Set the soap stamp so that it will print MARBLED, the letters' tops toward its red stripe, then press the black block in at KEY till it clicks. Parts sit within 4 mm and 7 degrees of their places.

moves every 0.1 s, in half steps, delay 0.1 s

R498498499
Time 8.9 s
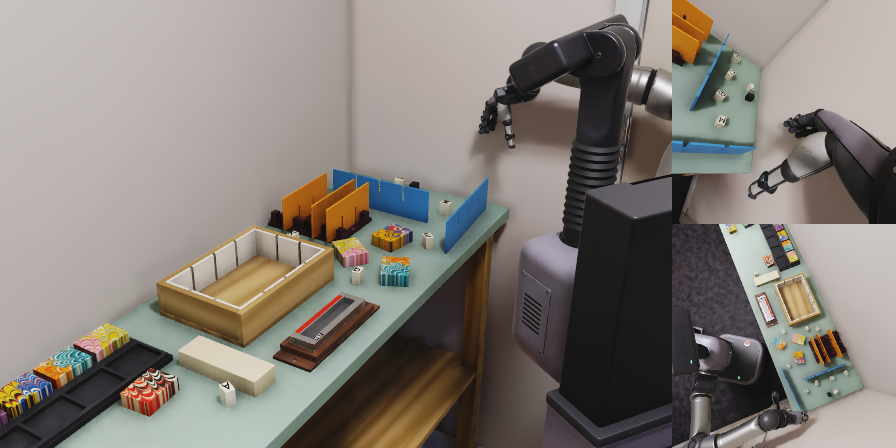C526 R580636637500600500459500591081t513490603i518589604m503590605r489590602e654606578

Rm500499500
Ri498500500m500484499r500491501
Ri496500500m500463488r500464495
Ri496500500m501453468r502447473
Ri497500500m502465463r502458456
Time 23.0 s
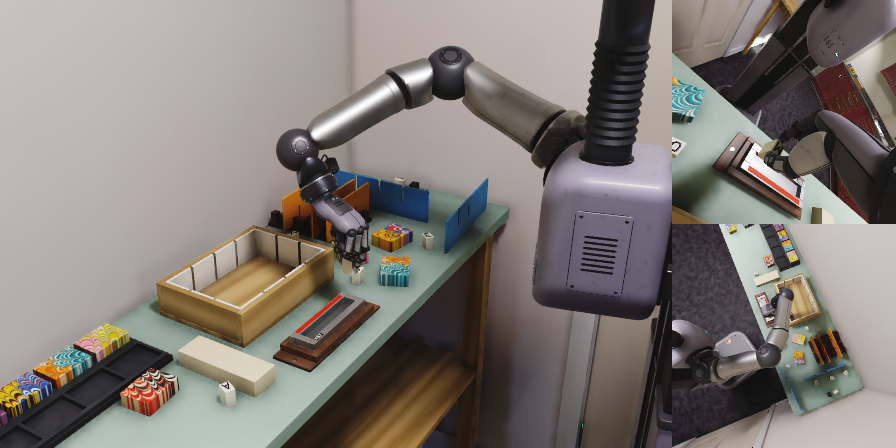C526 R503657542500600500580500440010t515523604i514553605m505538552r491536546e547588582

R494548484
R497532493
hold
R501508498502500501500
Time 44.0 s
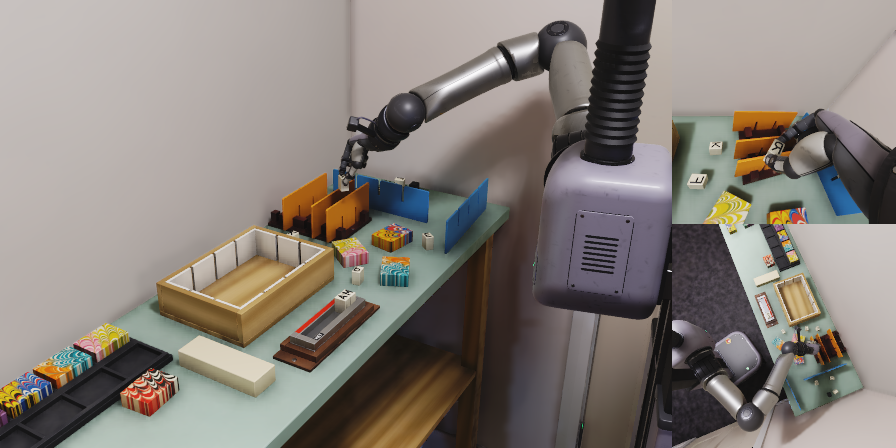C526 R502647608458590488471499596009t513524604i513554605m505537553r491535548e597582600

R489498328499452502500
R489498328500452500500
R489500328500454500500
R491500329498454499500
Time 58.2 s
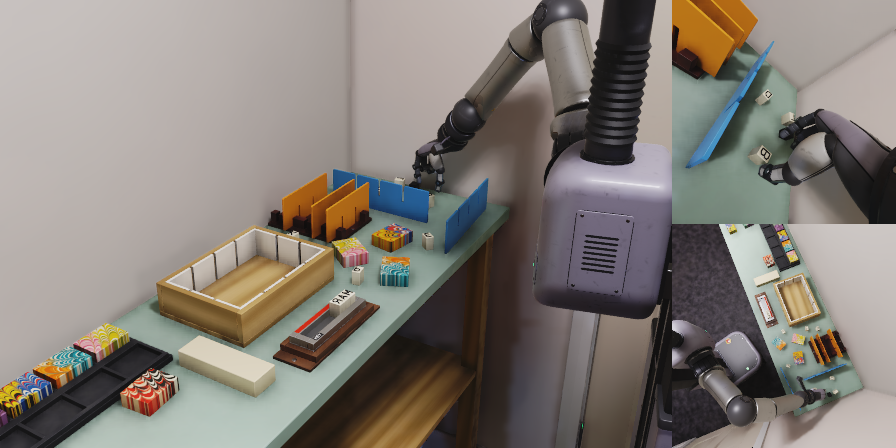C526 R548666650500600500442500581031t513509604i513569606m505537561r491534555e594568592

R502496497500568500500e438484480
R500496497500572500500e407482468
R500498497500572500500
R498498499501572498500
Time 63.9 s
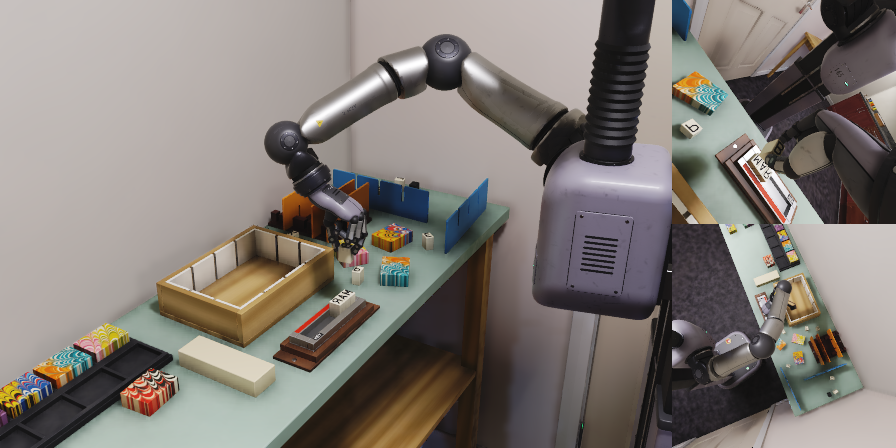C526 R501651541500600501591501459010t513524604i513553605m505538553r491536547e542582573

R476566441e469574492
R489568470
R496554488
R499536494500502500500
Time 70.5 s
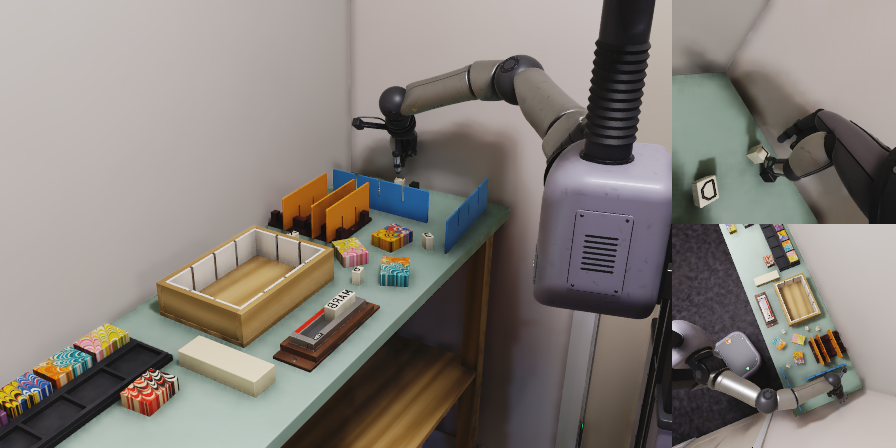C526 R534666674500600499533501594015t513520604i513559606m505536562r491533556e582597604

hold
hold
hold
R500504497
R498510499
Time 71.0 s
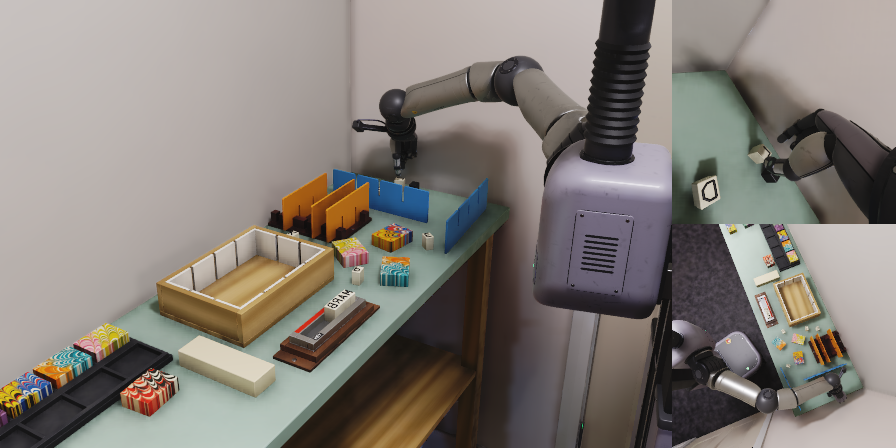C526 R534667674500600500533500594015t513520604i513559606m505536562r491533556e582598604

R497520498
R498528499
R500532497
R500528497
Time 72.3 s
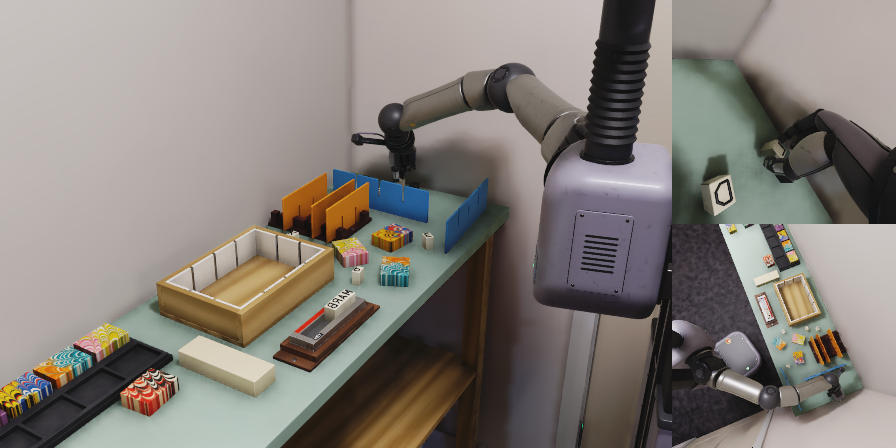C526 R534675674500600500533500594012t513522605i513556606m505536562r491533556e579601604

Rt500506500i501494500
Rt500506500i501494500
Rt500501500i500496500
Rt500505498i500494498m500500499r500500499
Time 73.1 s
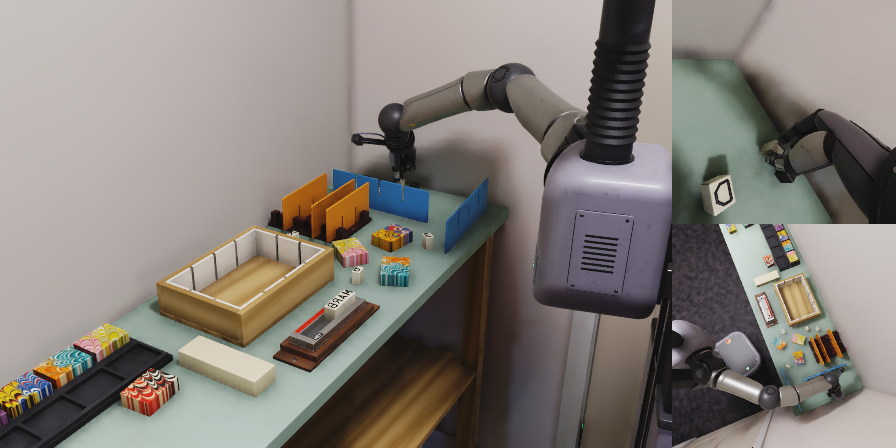C526 R534675674500600500533500594004t513526604i513550605m505536560r491533553e579601604

R501496498i502488496m500500497r500500498
R501482498r500500498
R501458498m500500497r500500498
R506438487
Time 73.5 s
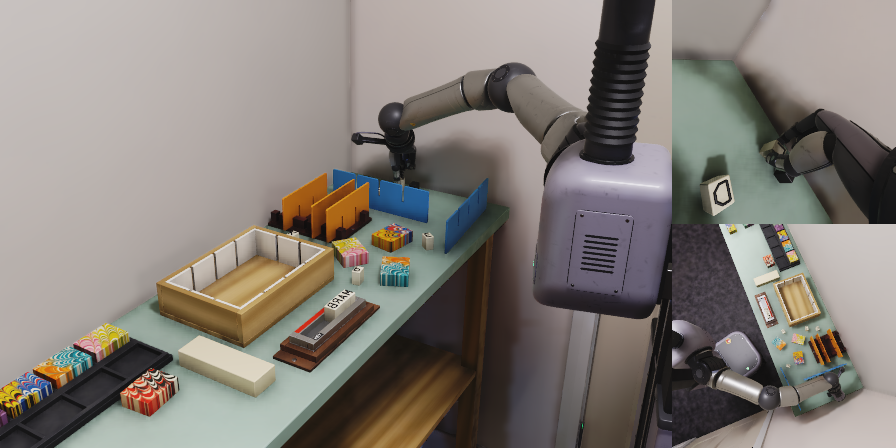C526 R534674674500600500533500594004t513526604i514550606m505537557r491533551e579601604

R517430473m500500498r500501498
R530438450500502500500m500500498r500501498
R546460428
R555480412
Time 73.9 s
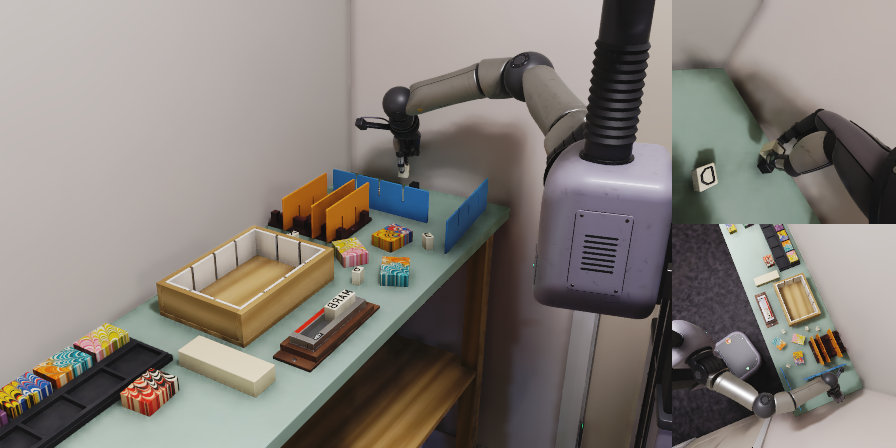C526 R537664669500600500534500594004t513526604i514550606m505537554r491534549e586596605

R557498406500502500500t502513496m500501499r500501499
R548512411e614618502
R534526424e584650496
R522534442e553634491
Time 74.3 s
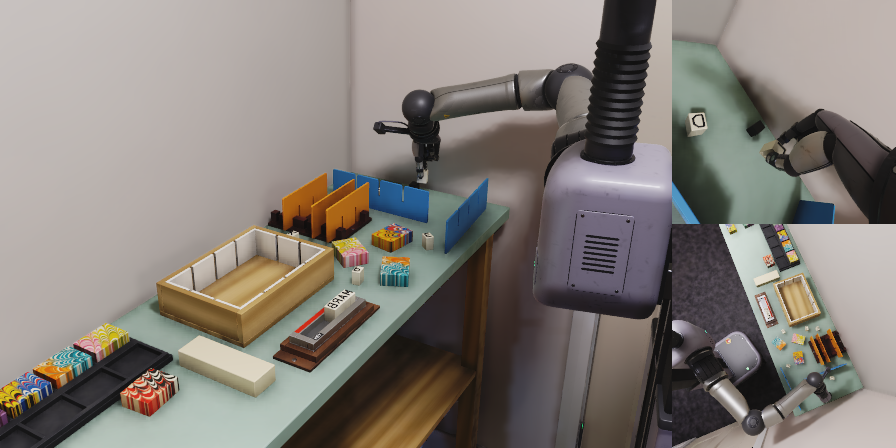C526 R546663656500600500535500594005t513526604i514550606m505538553r491535548e606602606

R515538464e529578491
R511534481
R506528492
R502520497
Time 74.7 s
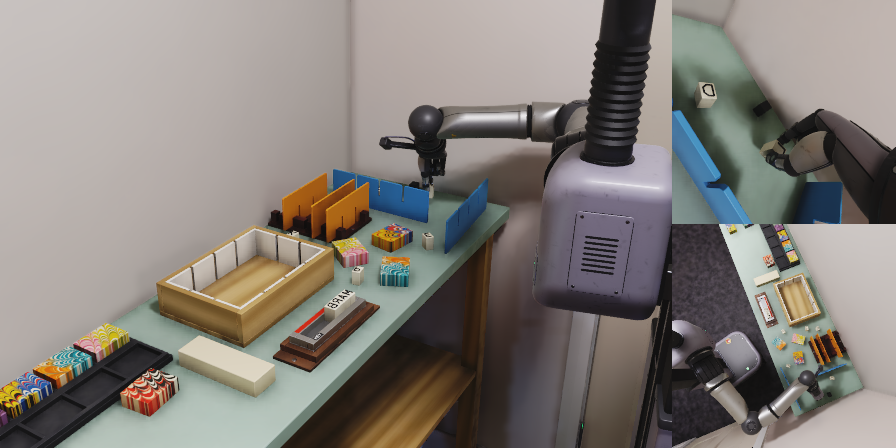C526 R548669650500600500535500594005t513526604i514550606m505538553r491535548e612619605

Re499488502
hold
hold
hold
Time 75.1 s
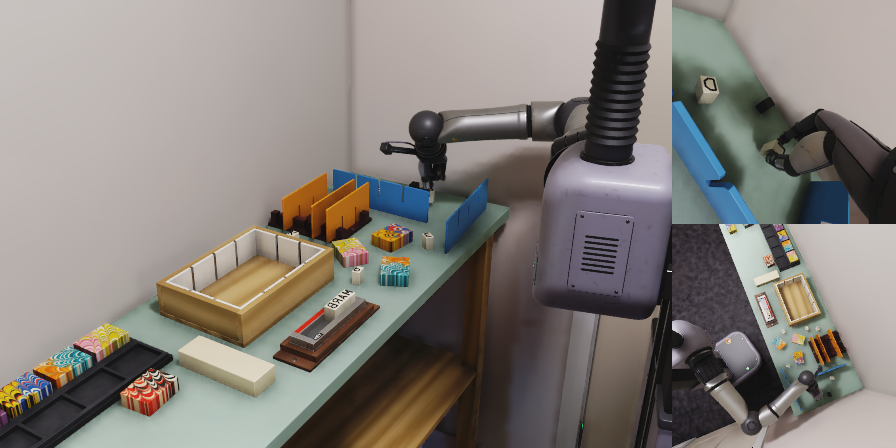C526 R548671650500600500535500594005t513526604i514550606m505538553r491535548e612617605

hold
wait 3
R497498498
hold
hold
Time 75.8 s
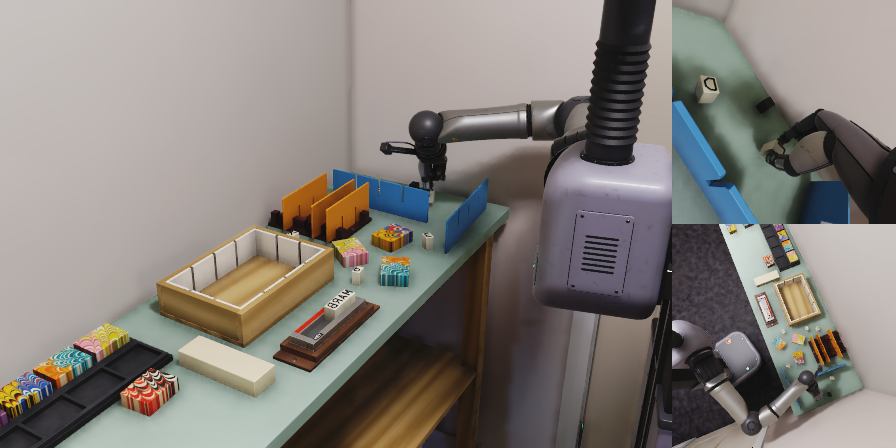C526 R548671650500600500535500594005t513526604i514550606m505538553r491535548e612617605

hold
hold
R500504500503502500500
R500508500505504496500
R500514500
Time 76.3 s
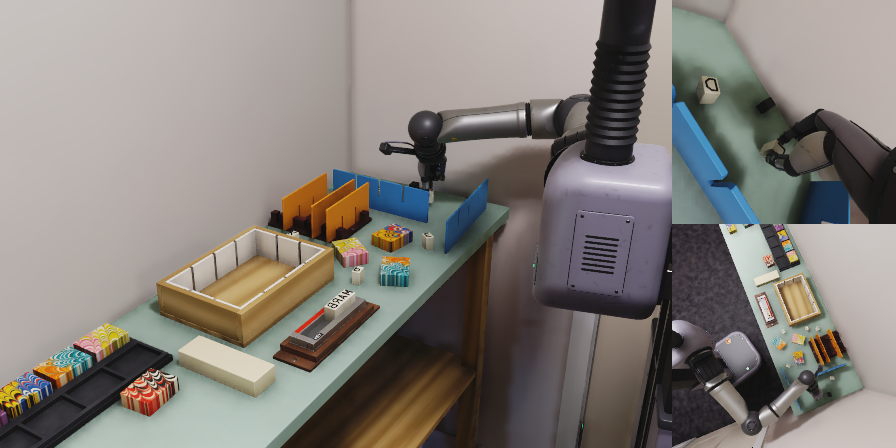C526 R548672650500600500535500594005t513526604i514550606m505538553r491535548e612616605

R501516498502504497500
R501514498
R501510498
hold
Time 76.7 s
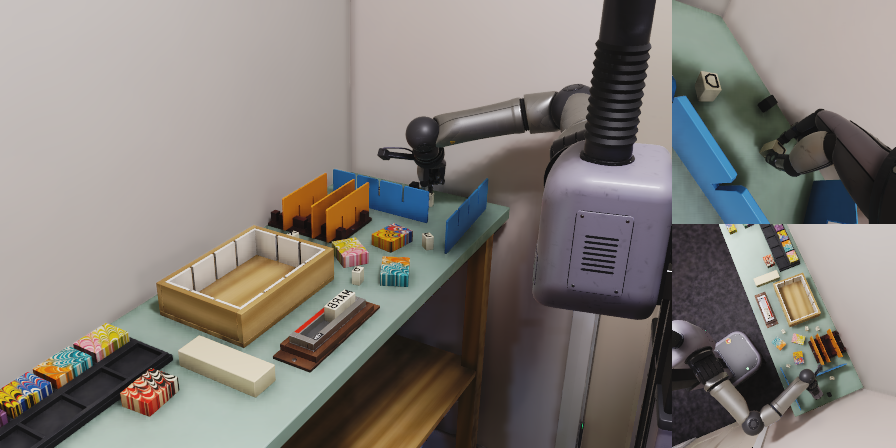C526 R548674650502600502537498593005t513526604i514550606m505538553r491535548e609611606

hold
hold
Rt502509498i501491497r500501499
R501500498t500503499i500497499r500501500
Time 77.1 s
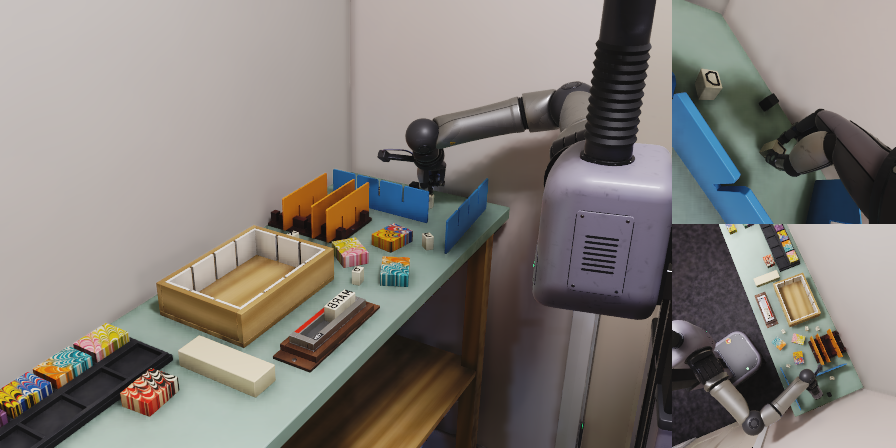C526 R548675650502600501537498593005t513526604i513550606m505538553r491535547e609611606

Rt500499500i500501500r500499500
Rt500498500i500502500r500499501
R498494499t500497500i500503500
R498488499t500496500i500504500
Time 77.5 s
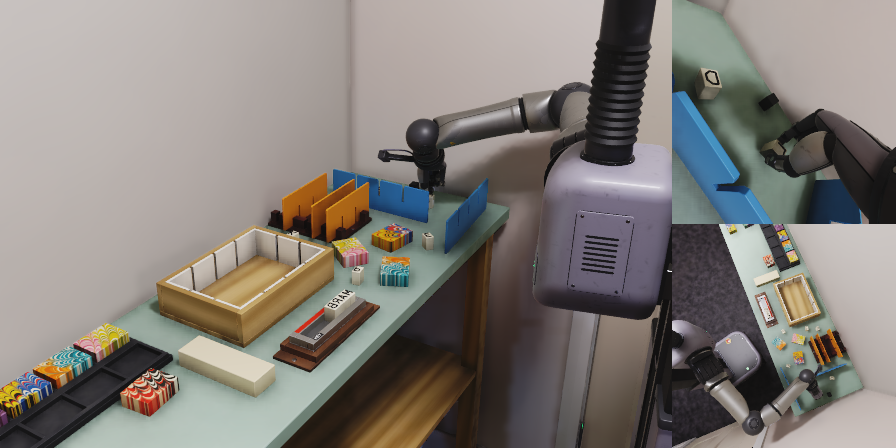C526 R548675650502600501537498593008t513524605i513552606m505538553r491535548e609611606

R498476499t500489500i500512500m500500502r500499503
R500466497t500486500i500516500m500499506r500499505
R500458497t500489500m500499507
R501458498500502500500m500499506r500500504
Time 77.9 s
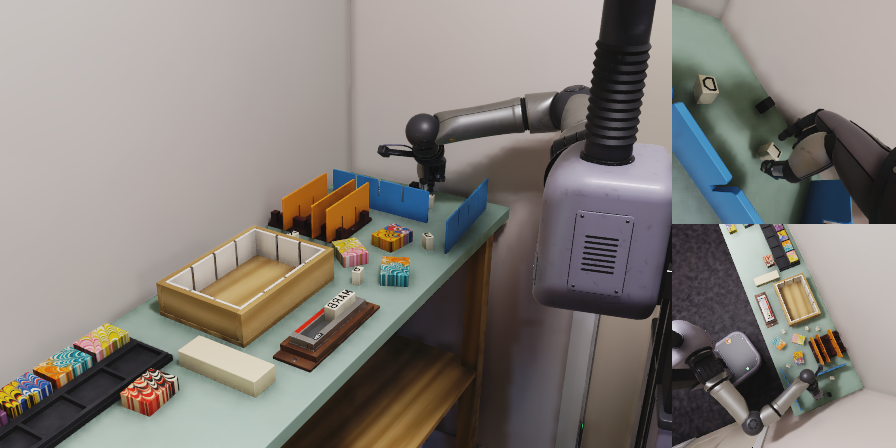C526 R548671650502600501537498593026t513513605i513566606m505537557r491534551e610612605

R500464497503510500500m500500504r500500503
R500476497503522500500
R500484497508542499500e451426507
R500490497510560500500
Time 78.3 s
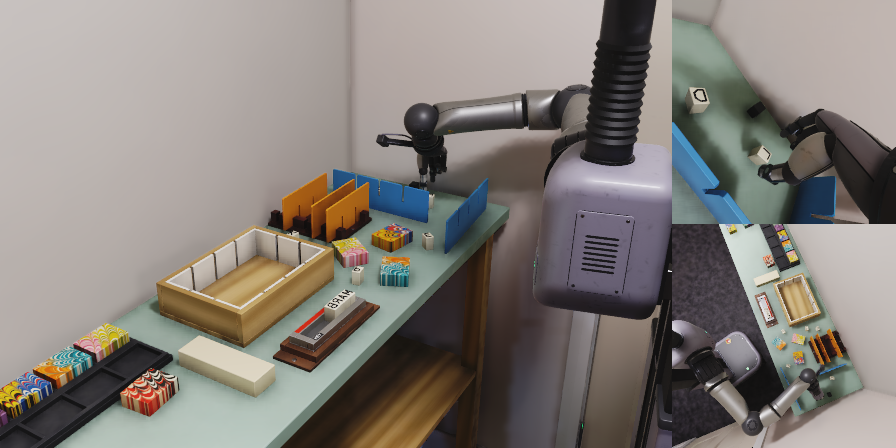C526 R548666650502600502543497590031t513509605i513569606m505536562r491534555e610612605

R498494496513572499500
R496496495514578500500
R496496495513580502500
R497498493515578503500
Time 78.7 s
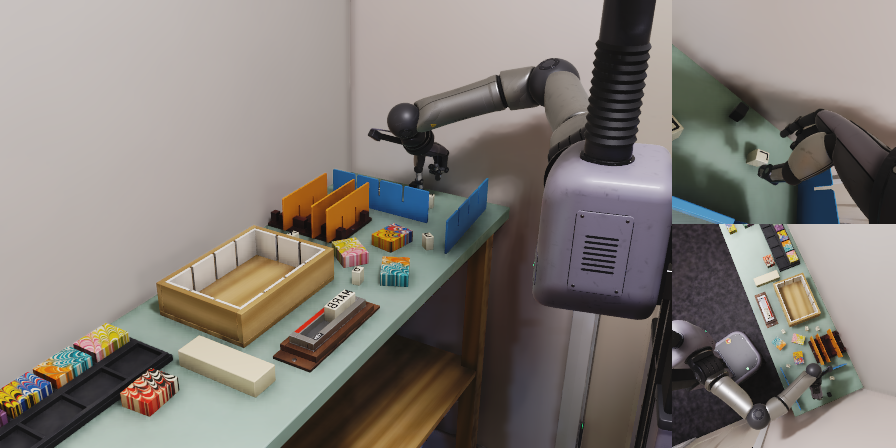C526 R548666651504600508573492567032t513509605i513569606m505536562r491534555e598600606

R499498494512566504500
R499498494510556503500
R500498497511556505500
R501498496513564506500
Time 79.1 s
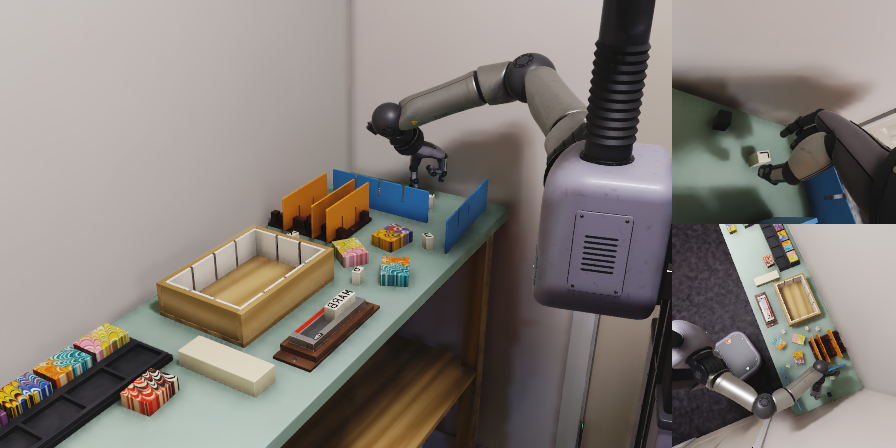C526 R548666650506599512593490536032t513509605i513569606m505536562r491534555e587597605

R501498496516572509500
R501500496517576510500
R501500496516572512500
R501500496515564510500
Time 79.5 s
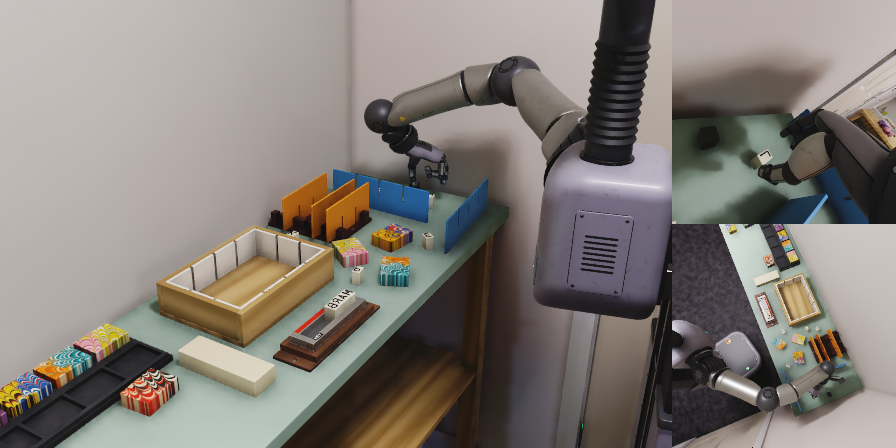C526 R548666650507598518600493498032t513509605i513569606m505536562r491534555e580598604

R501502496511554508500
R500502497510542507500
R500504497507526505500
R501504498
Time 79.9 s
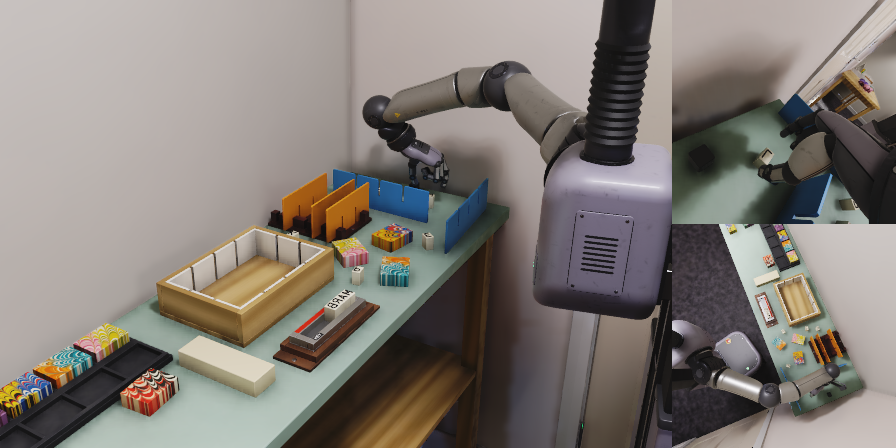C526 R548666650509597522595499469032t513509605i513569606m505536562r491534555e577600604

R501504498502506501500
hold
hold
hold
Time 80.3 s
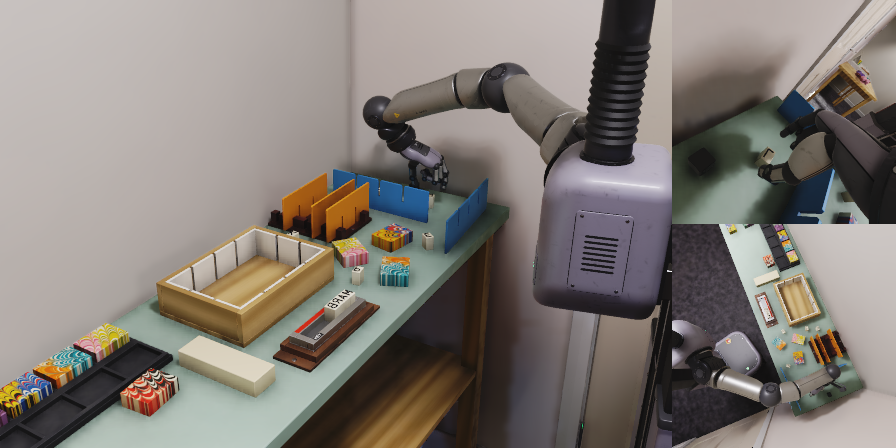C526 R548667650509597523594500465032t513509605i513569606m505536562r491534555e576601603

R501508498500502500500t500505500i500497500
R502518497500504500500t500506500i500496500
R502530497
R501536498500504500500t500504500i500495500
R501532498t500504500i500495500
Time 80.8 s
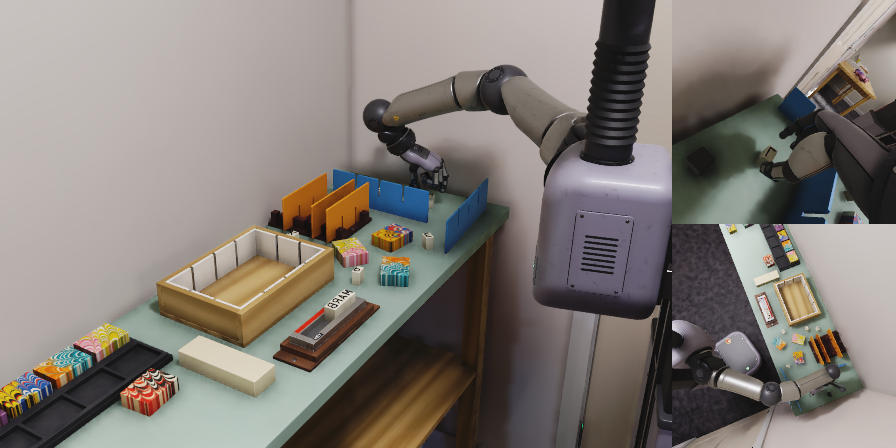C526 R548670650509597522593500464025t513514605i513566606m505536562r491534555e575602603

R500524497t500504500i500494500
R500514497t500504500i500494500
Rt499504500i499494500
Rt500504500i500494500
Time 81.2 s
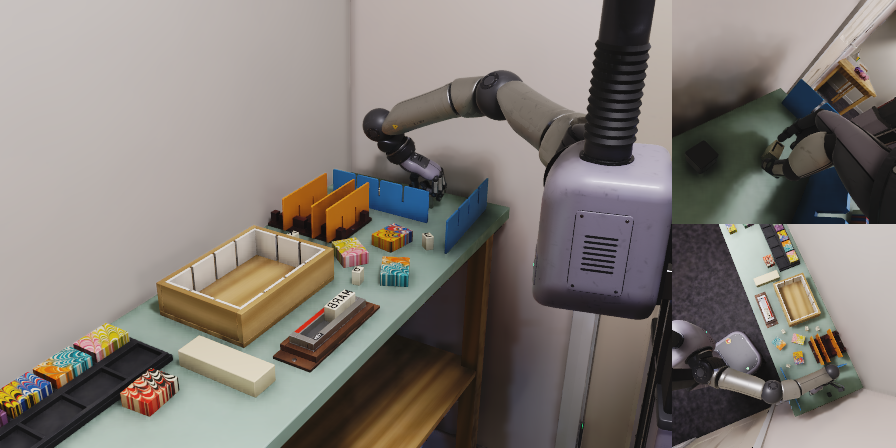C526 R548674650509597522593500463017t513518605i513559606m505536562r491534555e574604603

R501498498t500505500i500494500
R501494498t500505500i500493500
R501486498t500501499i500497499
R501462498t500505499i501493498
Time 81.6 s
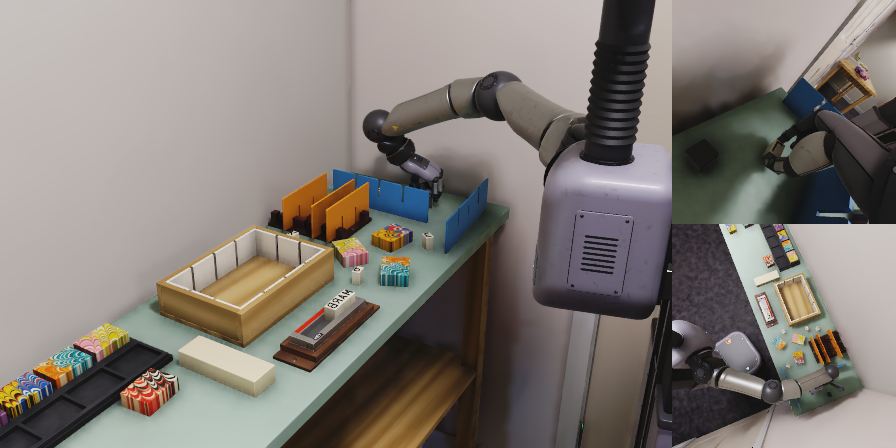C526 R548675650509597522593500463011t513522605i513554606m505536562r491534555e573604603

R499434494t501510497i502490496m500500497r500500498
R490400476t501513496i502489496
R479380451500502500500t501513497r500500498e528438495
R462390412500504500500i502489497m500500497r500500498e513420485
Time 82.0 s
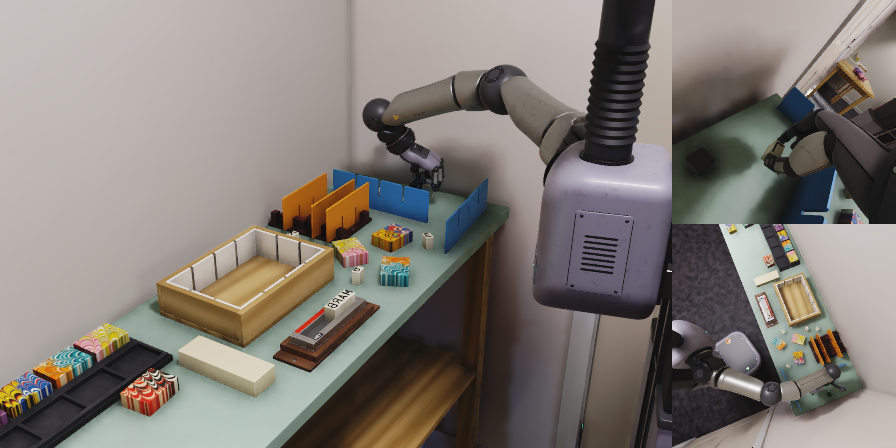C526 R548667649509597522593500463010t513522604i513552605m505537560r491534554e576600603

R448414380500506500500r500500498e492408470
R439444354500508500500i501488496m500500497r500500498e470404456
R436466342500508500500e456420454
R434482338500510500500m500500497r500500498e454440455
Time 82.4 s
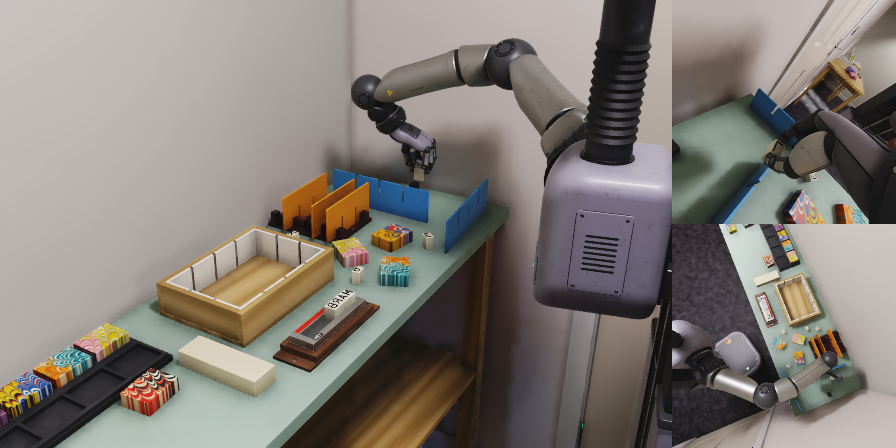C526 R541652634509597522592500461009t513523604i513552606m506537557r491534551e576587600

R433492335498508499500
R430498333498508499500
R428500331498508499500m500501498r500501498
R427502330498508499500
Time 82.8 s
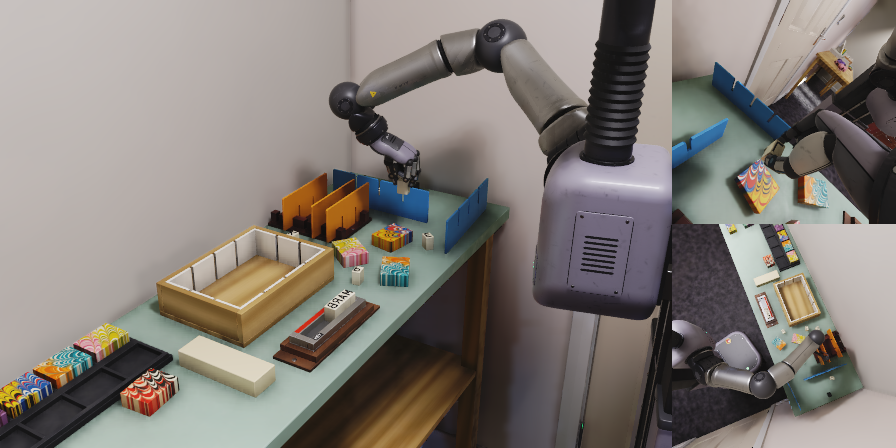C526 R530649609510597522590500457009t513523605i513552605m506537554r491534549e569579593

R427502330499508502500e427496451
R427502330499508502500e425502447
R428502331497508500500r500501499
R428500331497508500500
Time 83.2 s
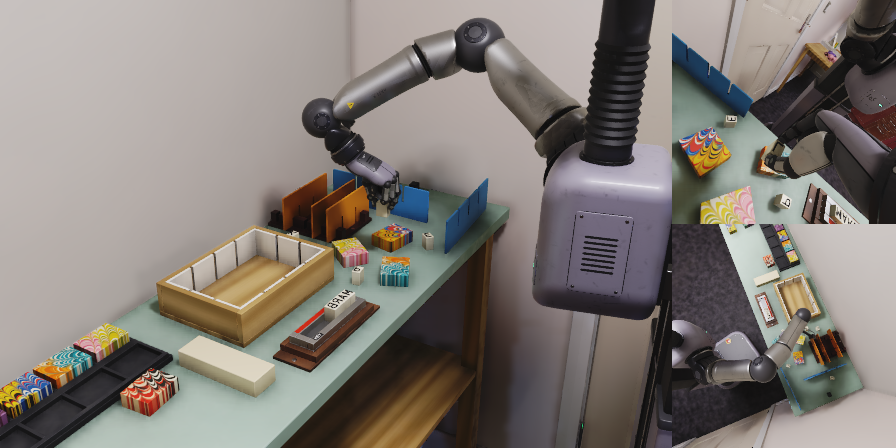C526 R519649583511597522588500453010t513523605i513552605m506538553r491535548e558577585

R427502330497508500500
R428502329499508502500
R428504329499508502500e422534413
R429510330e423558418
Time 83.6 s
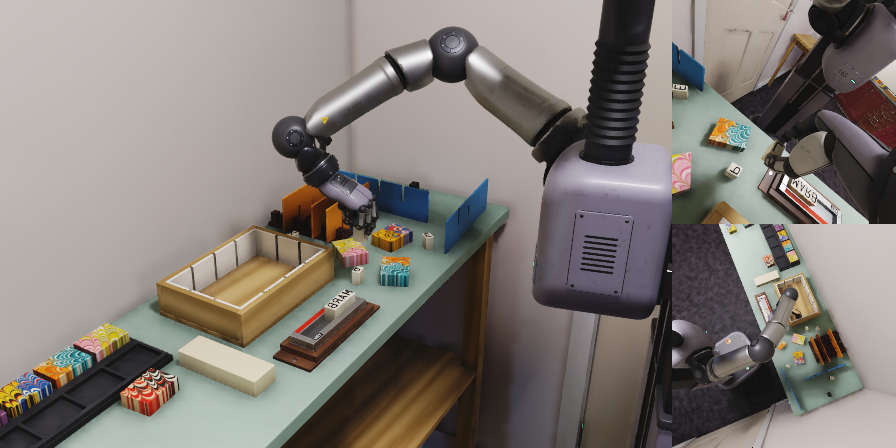C526 R507649557512597521586500450010t513523605i513552605m506538553r491536547e545578573

R431520338497506500500e429572417
R444540365497506500500e438582429
R458556399e450578440
R475568438e468568462
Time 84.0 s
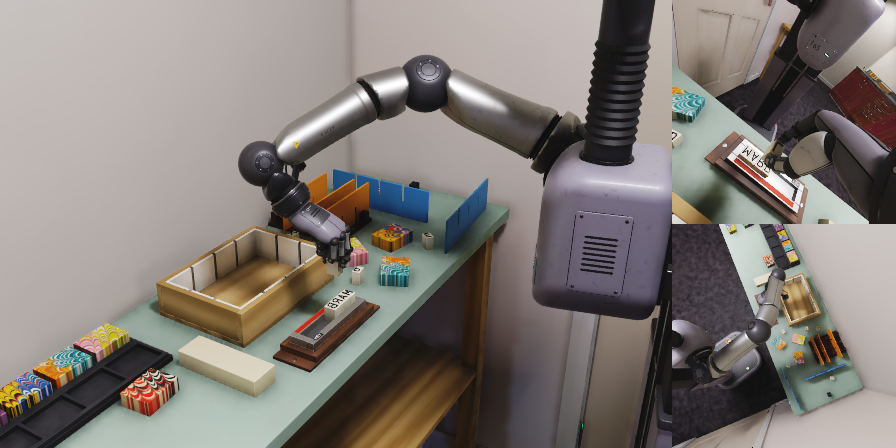C526 R496652533513597521585500447010t513523605i513552605m506538553r491536547e533588560

R488568469
R496554488499502502500
R501536496
R501520498
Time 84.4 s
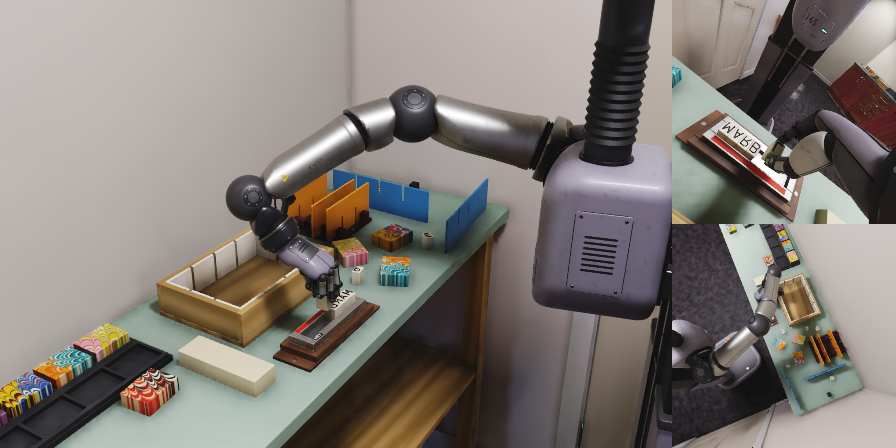C526 R493662525513597520584500446010t513523605i513552605m506538553r491536547e529597555

hold
hold
hold
hold
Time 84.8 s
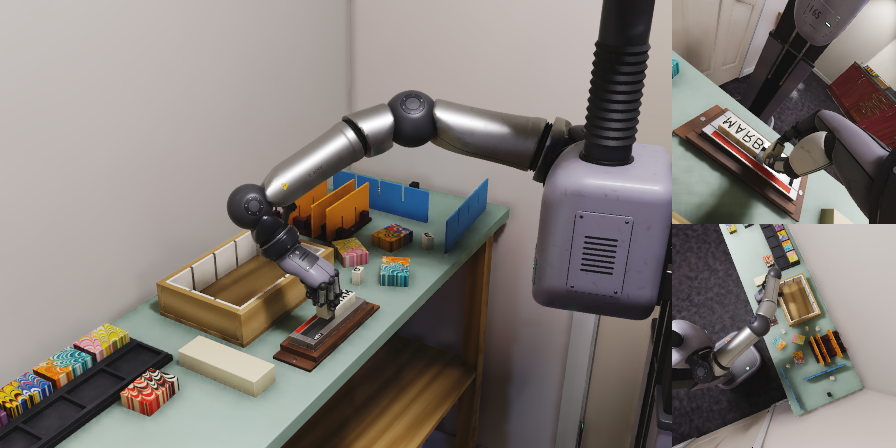C526 R493665525513597520584500446010t513523605i513552605m506538553r491536547e529599555

hold
hold
R503498500
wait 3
R503502502
R505508503501500498500
R505512503
R503516502
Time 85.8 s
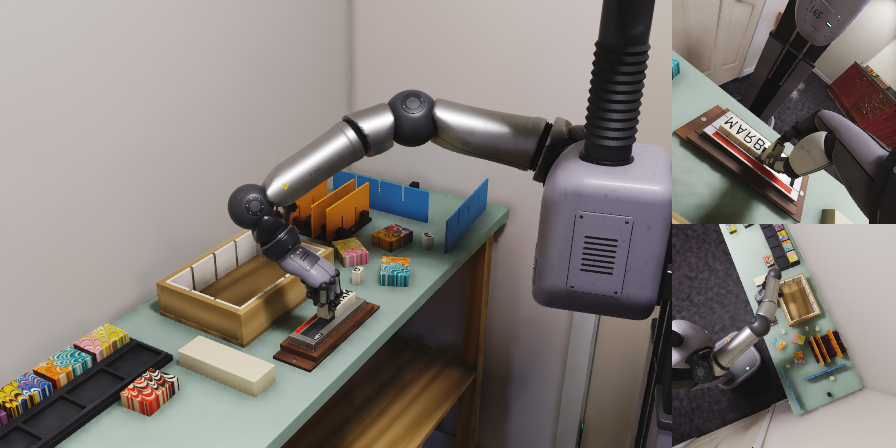C526 R493665525513597520584500445010t513523605i513552605m506538553r491536547e529599556

R502518501
R503518500
R504516501
R503510502
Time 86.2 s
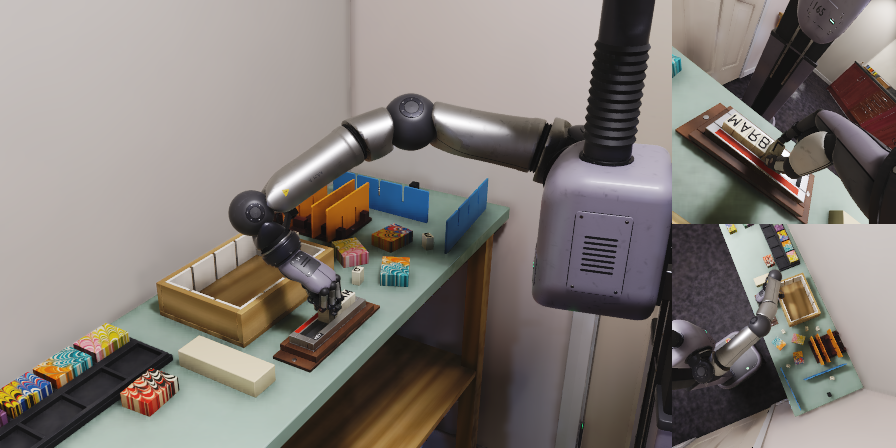C526 R494668526514597520584500446010t513523605i513552605m506538553r491536547e528600556

hold
hold
hold
R503500500t501509498i502491498
R503502500t500503499i500497499
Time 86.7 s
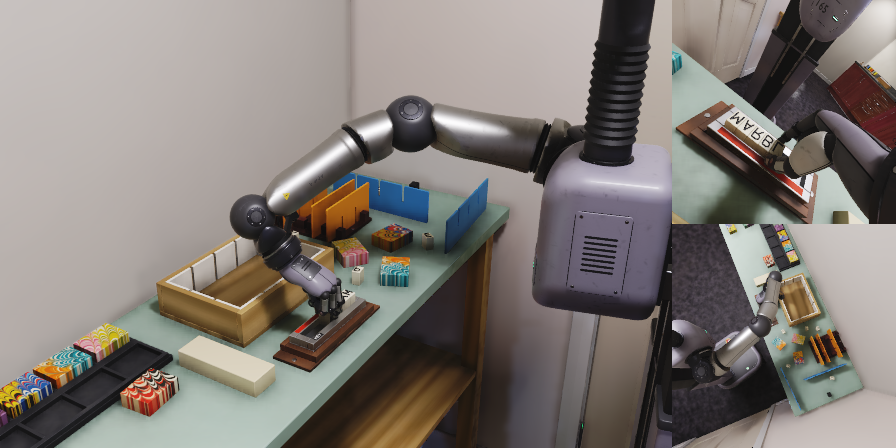C526 R494670526514597520584500446010t513523605i513552605m506538553r491536547e528601556

Rt500499500i500501500
R501500498t500498500i500502500
R501492498t500497500i500503500
R501482498t500496500i500504500
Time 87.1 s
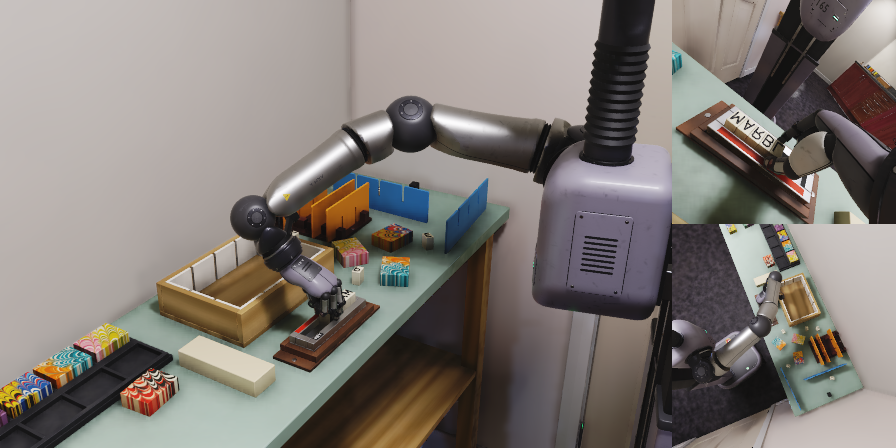C526 R494670526514597520584500445013t512521605i513554606m506538553r491536547e528601556

R501460498t500489500i500512500m500499504r500499504
R507440505500502500500i500513500m500500505r500498505
R522430531500510500500m500500505r500498506
R543432564500518500500m500500505r500499504
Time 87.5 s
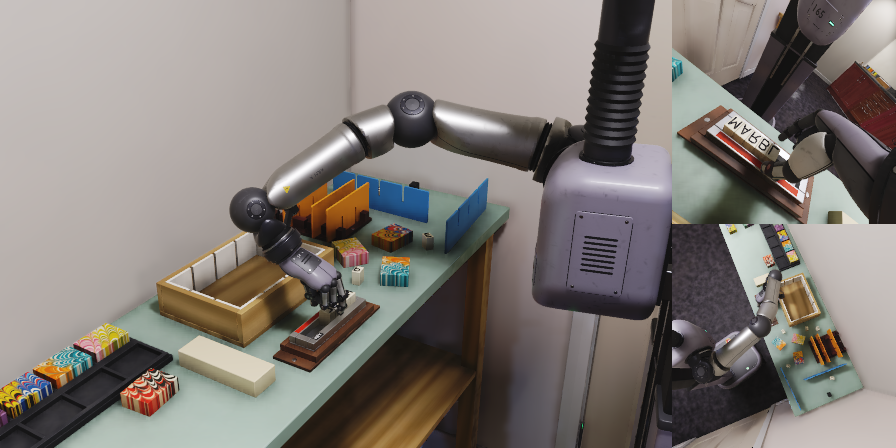C526 R494666526514597520584500445026t512512605i513565606m506537556r491535550e529598557

R566452603500528500500m500500504r500500503
R583472628500534500500m500499504r500500502
R595488643500538500500
R598496648500538500500
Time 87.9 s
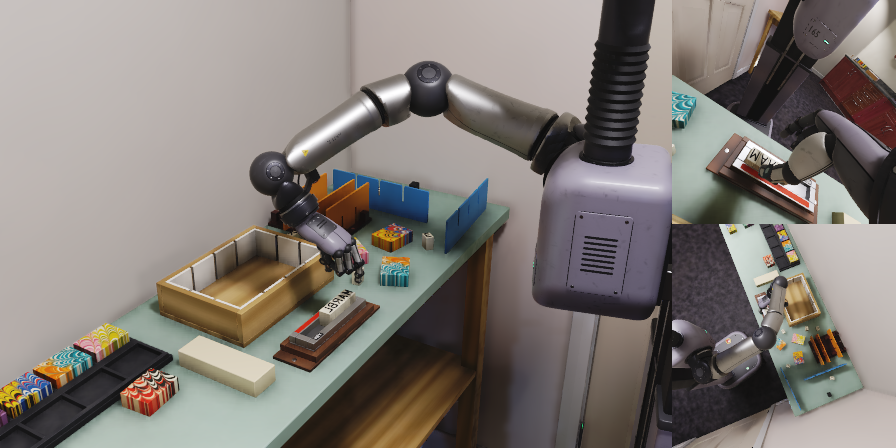C526 R502657540516597519576500435031t512509605i513569606m506537561r491534555e538590572

R598498648500540500500
R600498647498540499500
R600498647500540500500
R598500648501540498500
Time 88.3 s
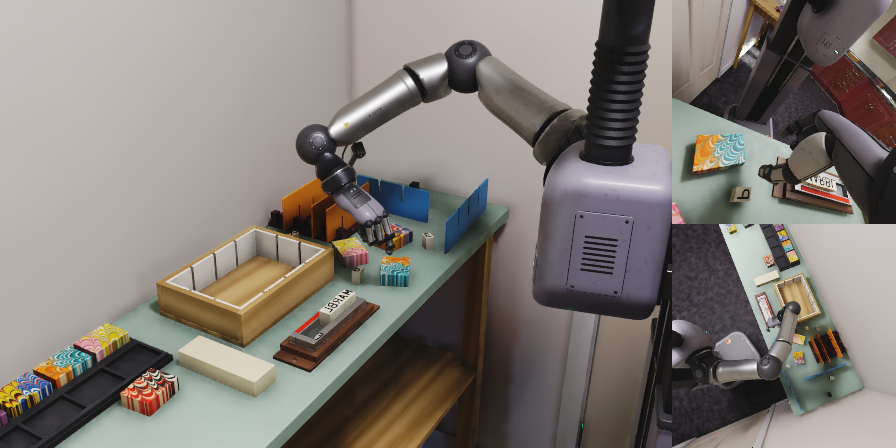C526 R517657563519597515561500421031t512509605i513569606m506536562r491534555e558587591

R598502648501538498500
R596506644501538498500
R585520629501534498500
R571532607501528498500
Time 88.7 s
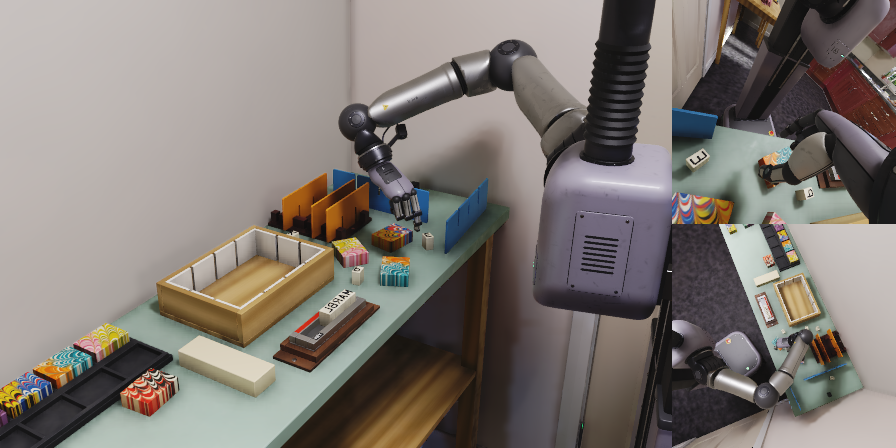C526 R535657589522597509540500408031t512509605i513569606m506536562r491534555e584592603

R548542571501518498500
R527544541501510498500
R512540518
R505530506
